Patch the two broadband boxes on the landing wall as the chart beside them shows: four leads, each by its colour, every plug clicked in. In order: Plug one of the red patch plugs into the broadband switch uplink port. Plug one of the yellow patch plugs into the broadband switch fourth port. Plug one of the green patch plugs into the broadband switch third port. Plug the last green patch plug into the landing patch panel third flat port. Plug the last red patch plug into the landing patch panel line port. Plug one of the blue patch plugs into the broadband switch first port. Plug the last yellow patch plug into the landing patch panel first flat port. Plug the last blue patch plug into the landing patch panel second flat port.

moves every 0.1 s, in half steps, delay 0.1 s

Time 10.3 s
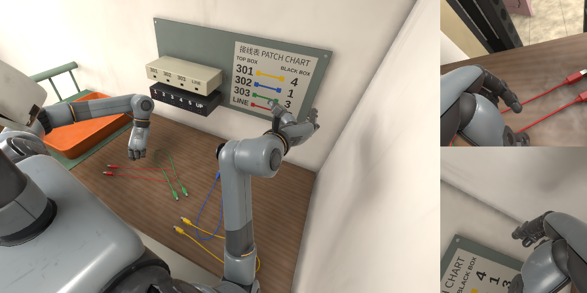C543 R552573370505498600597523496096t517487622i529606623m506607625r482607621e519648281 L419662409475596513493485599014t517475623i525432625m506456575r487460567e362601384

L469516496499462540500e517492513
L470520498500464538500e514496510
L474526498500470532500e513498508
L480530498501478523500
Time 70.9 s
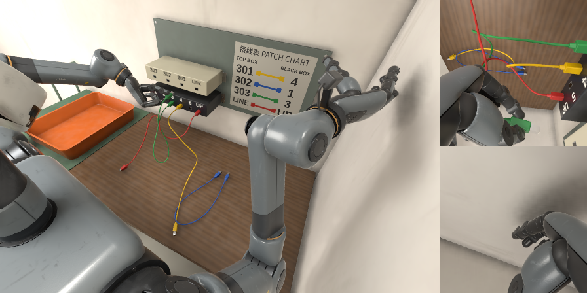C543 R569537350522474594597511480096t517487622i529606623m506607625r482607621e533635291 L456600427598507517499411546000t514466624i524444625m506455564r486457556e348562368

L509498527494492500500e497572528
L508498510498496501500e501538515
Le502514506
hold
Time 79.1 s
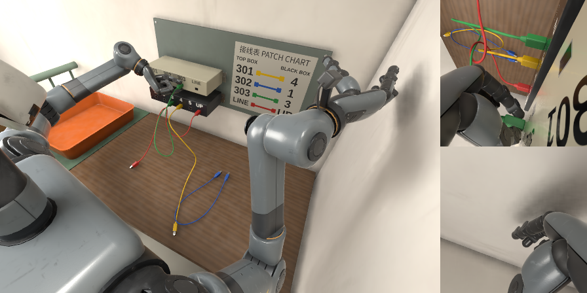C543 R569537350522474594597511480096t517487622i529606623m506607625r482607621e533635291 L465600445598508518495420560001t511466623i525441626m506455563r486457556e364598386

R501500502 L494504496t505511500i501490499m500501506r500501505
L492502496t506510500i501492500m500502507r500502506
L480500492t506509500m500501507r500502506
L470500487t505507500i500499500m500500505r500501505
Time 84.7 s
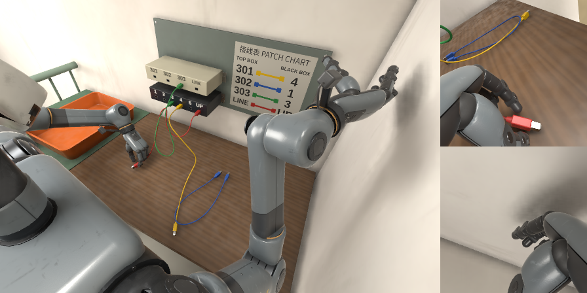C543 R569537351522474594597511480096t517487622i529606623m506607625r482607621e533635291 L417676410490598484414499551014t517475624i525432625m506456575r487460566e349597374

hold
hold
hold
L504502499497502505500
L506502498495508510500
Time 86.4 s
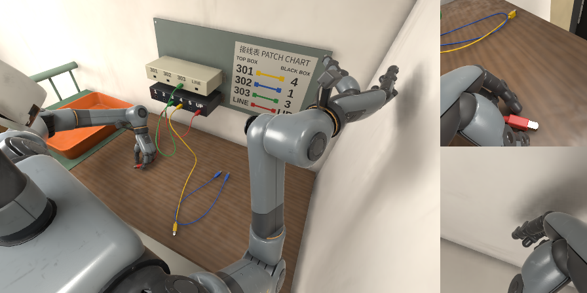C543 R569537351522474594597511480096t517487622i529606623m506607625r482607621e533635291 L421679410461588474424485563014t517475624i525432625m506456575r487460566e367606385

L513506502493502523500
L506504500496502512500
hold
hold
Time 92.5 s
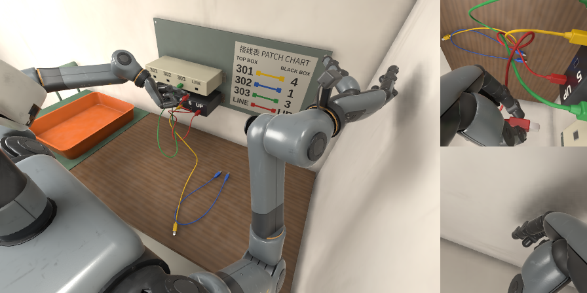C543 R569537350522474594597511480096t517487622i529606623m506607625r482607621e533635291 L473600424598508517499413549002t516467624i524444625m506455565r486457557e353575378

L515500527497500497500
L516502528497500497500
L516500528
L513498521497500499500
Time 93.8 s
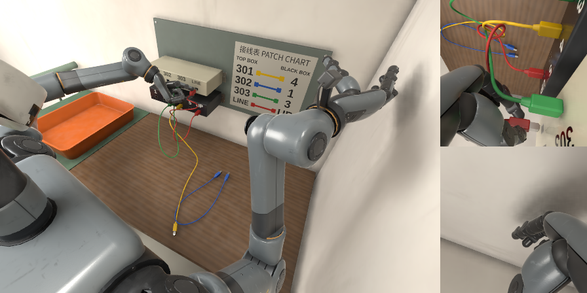C543 R569537351522474594597511480096t517487622i529606623m506607625r482607621e533635291 L478600433599506516497415552002t516467624i524443625m506455564r486457557e361583385

L504500507
L505500509
L505498509
L505498509t502490497i499510497r500500499
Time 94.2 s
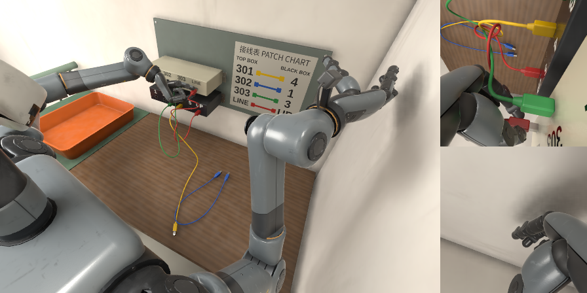C543 R569537350522474594597511480096t517487622i529606623m506607625r482607621e533635291 L479600434599506516497415552001t515467624i524443625m506455564r486457557e363584386

L505500509t503489497i499511496
Lt503487496i499513495
Lt504486496i499515494
Lt504485495i498517493
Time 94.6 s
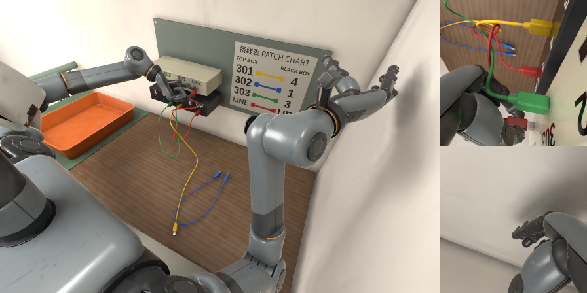C543 R569537350522474594597511480096t517487622i529606623m506607625r482607621e533635291 L479600435599506516497415552000t514465623i524443625m506455564r486457556e363584386

Lt505483494i499518492
Lt505480493i498522490
Lt507470486i497532482r500500501
L502498506t508467484i497534479
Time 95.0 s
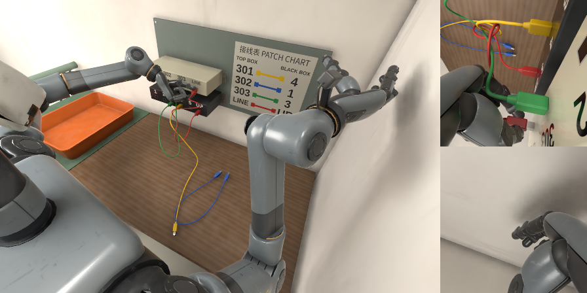C543 R569537350522474594597511480096t517487622i529606623m506607625r482607621e533635291 L479600435599506516497415552000t513464623i524444625m506455564r486457556e363584387

hold
L502494506i497534479r500500499
L504494507
L505494509
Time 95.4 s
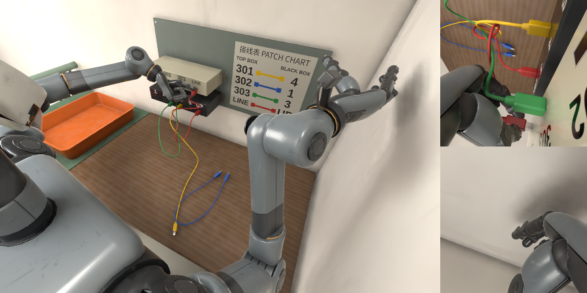C543 R569537350522474594597511480096t517487622i529606623m506607625r482607621e533635291 L480600435599507516497415553000t511462622i524444625m506455564r486457556e364584387

hold
hold
hold
hold
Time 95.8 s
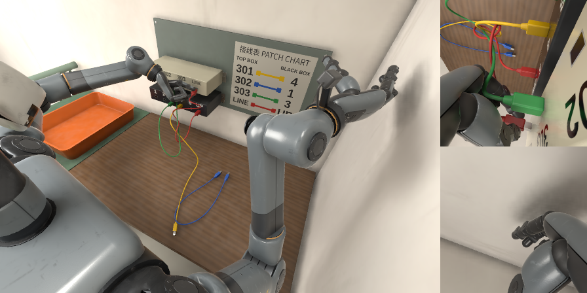C543 R569537350522474594597511480096t517487622i529606623m506607625r482607621e533635291 L480600436599507516497415553000t510461621i524444625m506455564r486458556e364584387

Lt517471486i497535479
hold
Lt517470486
Lt516469485
hold
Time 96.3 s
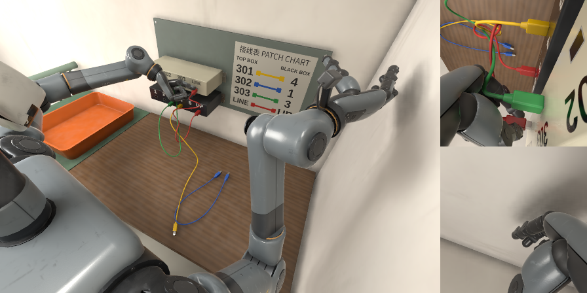C543 R569537350522474594597511480096t517487622i529606623m506607625r482607621e533635291 L480600436599506516497415552000t514463622i524443625m506455564r486458556e364584387

Lt515468484
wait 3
L505500509
L508500512
L509502514
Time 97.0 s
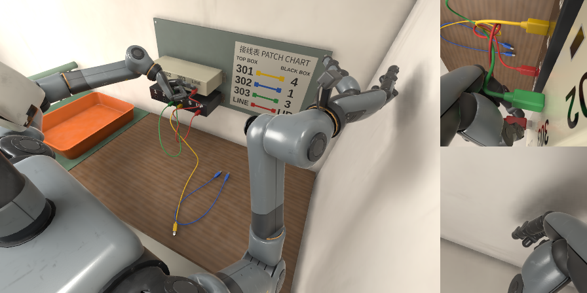C543 R569537350522474594597511480096t517487622i529606623m506607625r482607621e533635291 L480599436599506515497415552000t514463623i524443625m506455564r486458556e364584387

L512502517
L513502519
L513502521
L516502522
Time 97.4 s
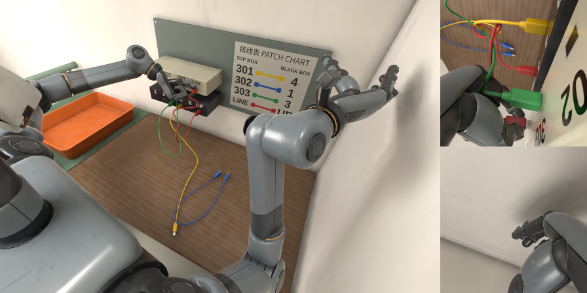C543 R568536350522474594597511480096t517487622i529606623m506607625r482607621e533635291 L480599436599506515498415552000t514463623i524443625m506455564r486458556e365585388

L516502524
R507506508 L518502521
L518502521
hold
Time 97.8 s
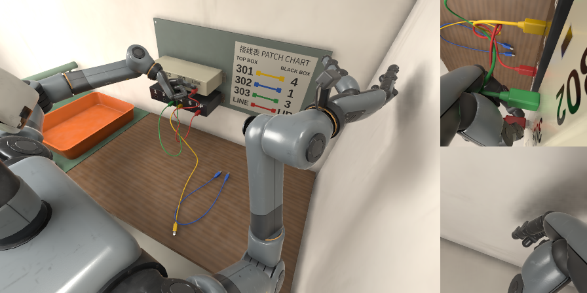C543 R568536349522474594597511480096t517487622i529606623m506607625r482607621e533635291 L480599436599507515498415552000t514463622i524443625m506455564r486458556e366585388

R510506509
hold
L520504521
hold
R508506512
hold
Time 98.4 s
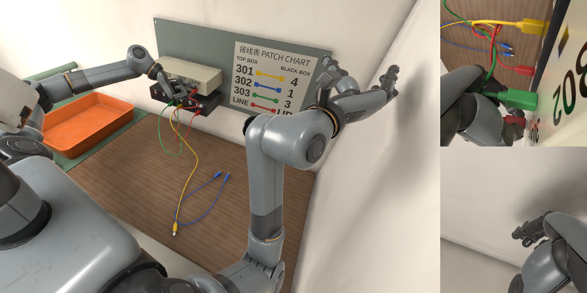C543 R568536349522474594597511480096t517487622i529606623m506607625r482607621e533635291 L480600437599506515497415552000t514463622i524443625m506455564r486458556e366585388

hold
hold
L517502513t506491498i498519491m500501508r500502507
L514502510t504510501i501491499
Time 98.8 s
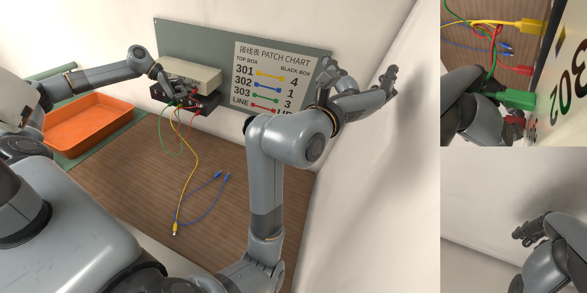C543 R568536350522474594597511480096t517487622i529606623m506607625r482607621e533635291 L480600437599506516497415552000t514464623i524443625m506456568r487459560e366585388

L513502506t504516501i501486499m500499507
L511502501t505517501i501485499m500500505r500500505
L506502498t506517502i501492501
L503500497t506517502i500500501r500500503
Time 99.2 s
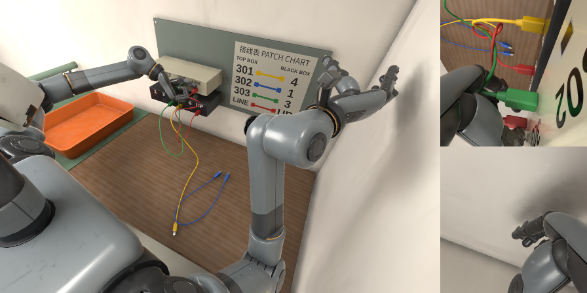C543 R569537350522474594597511480096t517487622i529606623m506607625r482607621e533635291 L481600436599506515497415552011t516470622i526429624m506456574r487460566e365585388

L500498500t505516502i500503501
L494498502t504515502
L486498496t503514502
L479500488i500501500
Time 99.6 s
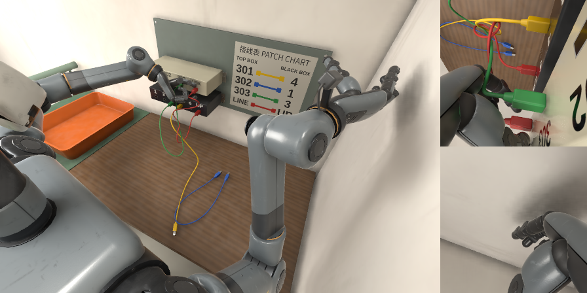C543 R569537350522474594597511480096t517487622i529606623m506607625r482607621e533635291 L480600435599506516497415552020t519480623i525432625m506456575r487460567e363584387

R499500503 L467500471
L460500450500500500500t498495501
L460494431503500503500t497490500
R501498496 L467488422505500509500t497490500
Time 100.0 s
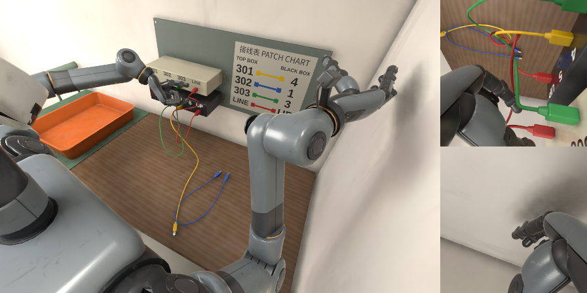C543 R569537351522474594597511480096t517487622i529606623m506607625r482607621e533635291 L470599423598507517498414551019t518480624i525432625m506456575r487460567e353576378

L485478418508500518500t498494499
L504470418511502528500
R502502499 L522466421515502539500
L535468429520498548500
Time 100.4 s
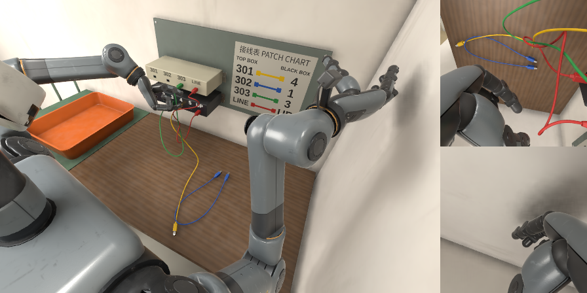C543 R569537350522474594597511480096t517487622i529606623m506607625r482607621e533635291 L472594406594528519519411541015t517476624i525432625m506456575r487460567e351567374

L543486439524496553500
L551508445525496555500
L559534450525496555500
L563554456524496553500
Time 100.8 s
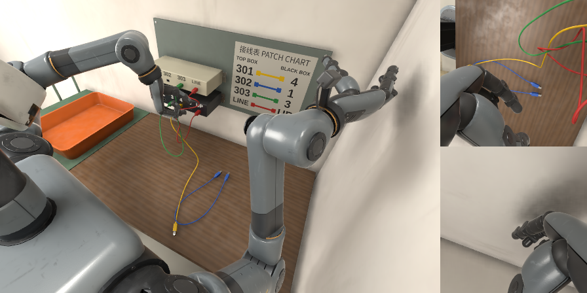C543 R569537350522474594597511480096t517487622i529606623m506607625r482607621e533635291 L482598395576558530552418525015t517476623i525433625m506456575r487460567e374572391

L561576461524496551500
L559594468521496550500
L557606476520498546500
L555610481518498540500e631506494
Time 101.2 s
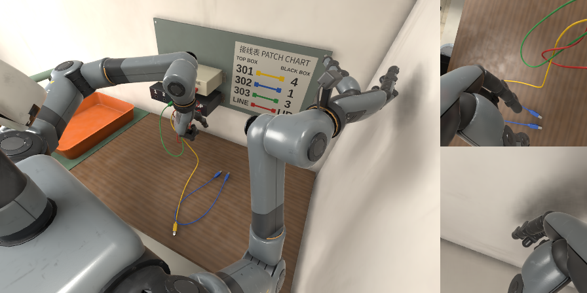C543 R569537350522474594597511480096t517487622i529606623m506607625r482607621e533635291 L492616390555573541575436515015t517476623i525433625m506456575r487460567e406574397

L550614485517498537500e619502483
L547616490515498533500e612518475
L544618494515498531500e611524465
L543616496512500530500e604534459
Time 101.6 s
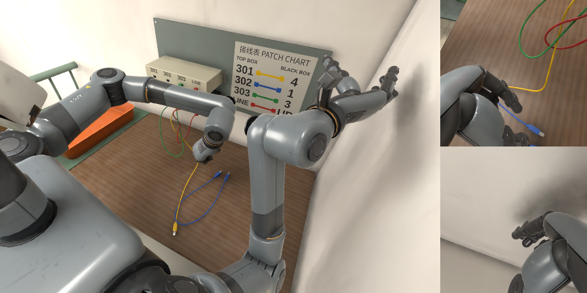C543 R569537350522474594597511480096t517487622i529606623m506607625r482607621e533635291 L502641388534579551589455510015t517476623i525433625m506456575r487460567e431577391

Re500498494 L544610492511500526500e595546451
L540602487510500522500
L537586483508500518500
L533564485507500515500
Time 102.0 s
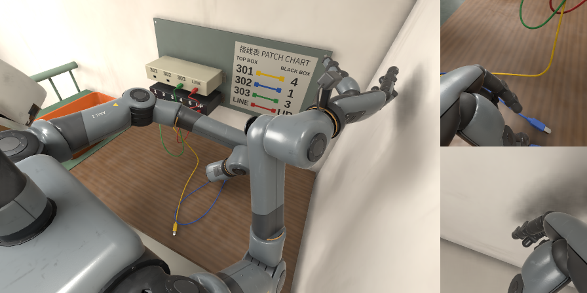C543 R569537350522474594597511480096t517487622i529606623m506607625r482607621e533635291 L511664386518579559596473507015t517476623i525433625m506456575r487460567e450588379

L520544485503500509500
L511526488502500506500
L504512494
L502504499
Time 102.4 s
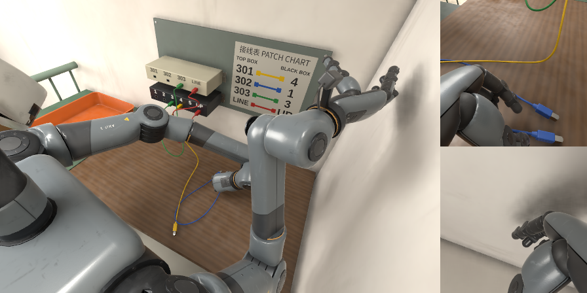C543 R569537350522474594597511480096t517487622i529606623m506607625r482607621e533635291 L513669384515578561597476507015t517476623i525433625m506456575r487460567e456593372

hold
hold
L503506509
L506514523500502500500
L508522537498504501500
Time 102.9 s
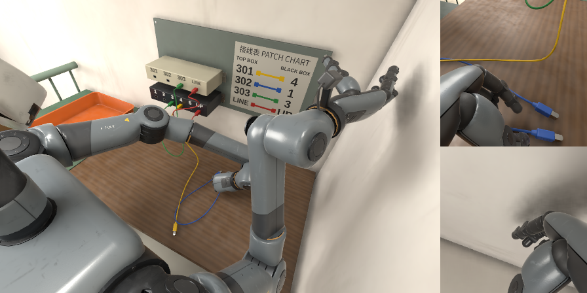C543 R569537350522474594597511480096t517487622i529606623m506607625r482607621e533635291 L514670386515578560597476507015t517476623i525433625m506456575r487460567e457594372

L510528543497504499500
L510528535499504498500
L506524519
L503520508
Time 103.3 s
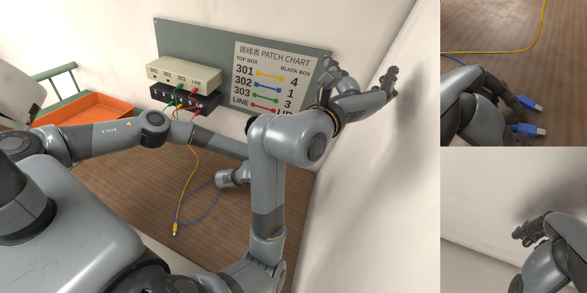C543 R569537351522474594597511480096t517487622i529606623m506607625r482607621e533635291 L516676393517579559597476505015t517476623i525433625m506456575r487460567e457597370

L499518503
L500516500
L500510500
hold
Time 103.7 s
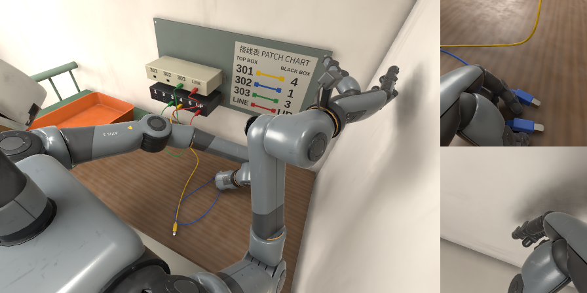C543 R569537350522474594597511480096t517487622i529606623m506607625r482607621e533635291 L516679394517579560597476504015t517476623i525433625m506456575r487460567e458599369

L502506499i500499500
L502506499
hold
Lt500498500i500501500
L502502499t500495500i500503500
L502500499
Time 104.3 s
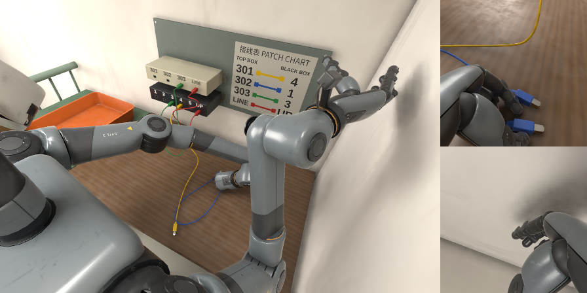C543 R569537350522474594597511480096t517487622i529606623m506607625r482607621e533635291 L516679394517579560597476504010t517472623i525435624m506456575r487460567e458599369

Lt500496500i500503500
Lt500496500i500503500
Lt500496500i500503500
Lt500496500i500504500
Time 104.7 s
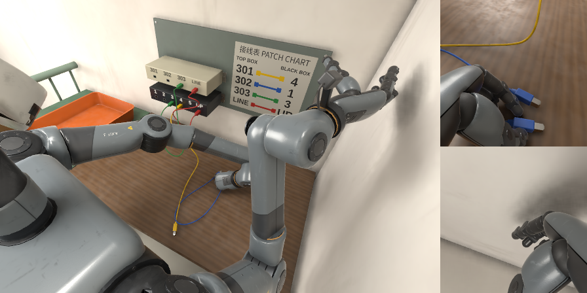C543 R569537350522474594597511480096t517487622i529606623m506607625r482607621e533635291 L516679394517579559597476504005t517468624i525438625m506456575r487460567e458599369

Lt500496500
Lt500496500i500504500
Lt500497499i500503499
Lt501491497i499509497m500500498r500500498
Lt502485495i499514495m500500497r500500497
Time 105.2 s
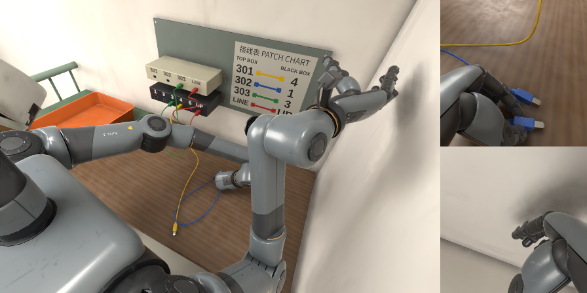C543 R569537350522474594597511480096t517487622i529606623m506607625r482607621e533635291 L516679394517579559597476504000t516465623i525441625m506456574r487460566e458599369

Lt502485495i499514495m500500497
Lm500500497r500500497
Lm500500497r500500497
Lm500500497r500500497
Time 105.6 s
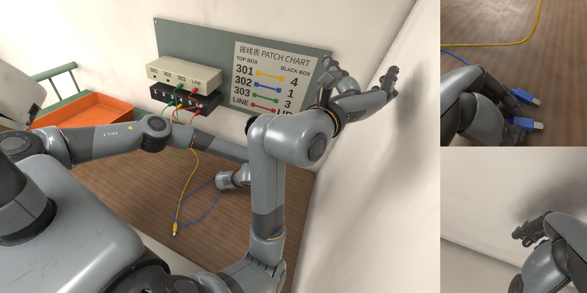C543 R569537350522474594597511480096t517487622i529606623m506607625r482607621e533635291 L516679394517579559597476504000t515464623i525442625m506456570r487459562e458599369

Lm500500497r500500497
L500498500
L500492500m500500497r500499497
L500482500
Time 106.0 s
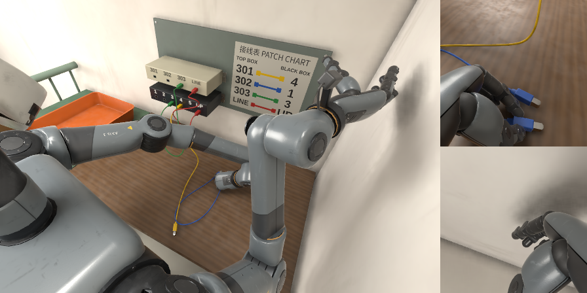C543 R569537350522474594597511480096t517487622i529606623m506607625r482607621e533635291 L516678394517579559597476504000t515464623i525442625m506456566r487459558e458598370

L496468499m500500497r500499498
L487454498497504497500
L469444496495508491500
L449438494493514485500m500499499r500499499
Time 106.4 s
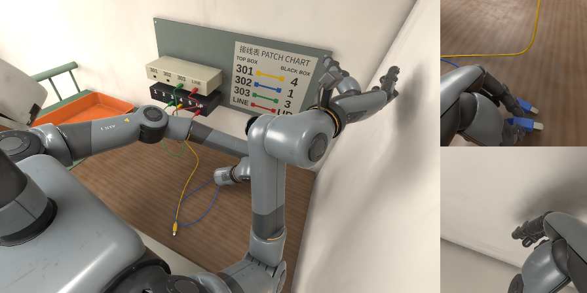C543 R570537350522474594597511480096t517487622i529606623m506607625r482607621e533635291 L512668393524579556596471500000t515464623i525442625m506456564r487458557e452591378

L426440493487518481500
L411446492484522478500
L399446494482524472500
L391446497480524471500
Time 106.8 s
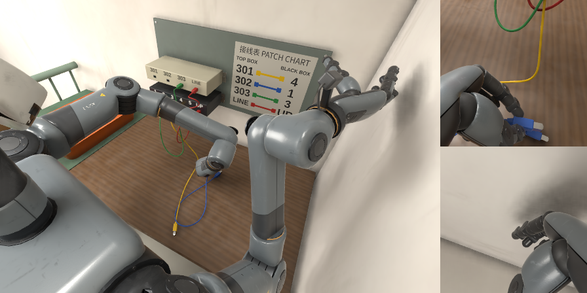C543 R569537350522474594597511480096t517487622i529606623m506607625r482607621e533635291 L493655391547578541588453489000t515464623i525442625m506455563r486457556e424578394

L387446502475522470500
L386448511473520471500
L387450521473516469500
L390452531470512468500
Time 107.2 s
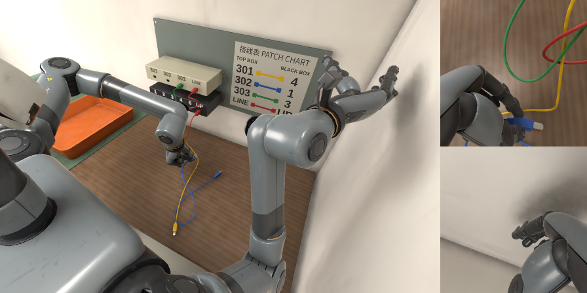C543 R569537351522474594597511480096t517487622i529606623m506607625r482607621e533635291 L469644393568571518573432490000t515464623i525442625m506455563r486457556e380569393

L393456538468508468500
L394458548468504468500
L398460562470498468500
L403464570471492465500
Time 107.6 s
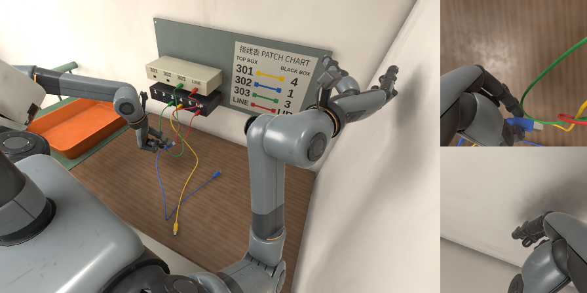C543 R569537350522474594597511480096t517487622i529606623m506607625r482607621e533635291 L450636402582558504558418505000t515464623i525442625m506455563r486457556e349562370

L409470579471488465500
L411474587473482465500
R501500502 L417478593475478464500
L424482595475474464500
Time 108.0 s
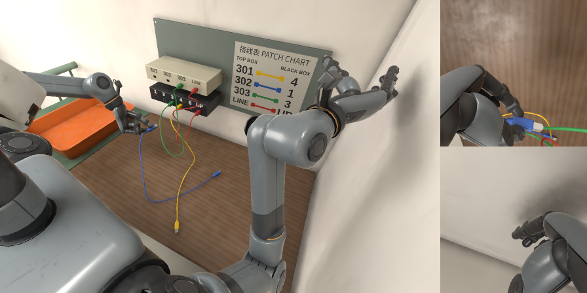C543 R569537350522474594597511480096t517487622i529606623m506607625r482607621e533635291 L432629419593536505533410529000t515464623i525442625m506455563r486457556e342560359

L440488596478474465500
L456492595481474468500
L475494582485480473500
L491496566490486478500
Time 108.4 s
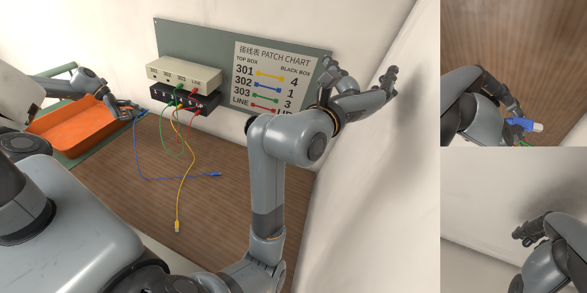C543 R569537351522474594597511480096t517487622i529606623m506607625r482607621e533635291 L422626442597513518503412547000t515464623i525442625m506455563r486457556e345563365

L501500548495492485500
L508500529497496492500
L506500513
L503498503499500498500
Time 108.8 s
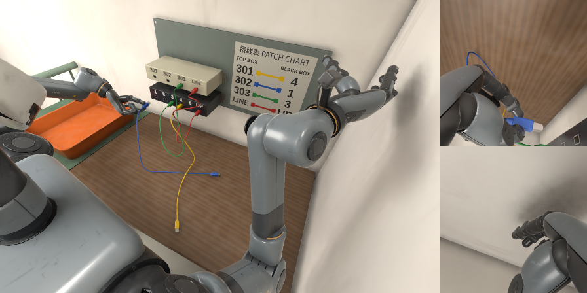C543 R569537351522474594597511480096t517487622i529606623m506607625r482607621e533635291 L423626447597509521497413549000t515464623i525442625m506455563r486457556e348566370

hold
hold
L504500507
L508498516497498499500
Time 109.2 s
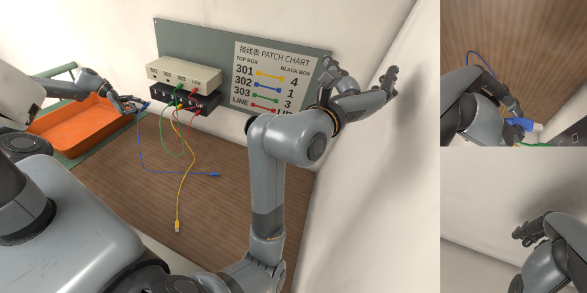C543 R569537350522474594597511480096t517487622i529606623m506607625r482607621e533635291 L424626448598508520497413549000t515464623i525442625m506455563r486457556e348566371

L513496527493498498500
L518494534493500498500
L517494530495500497500e527506529
L511496521e519502519
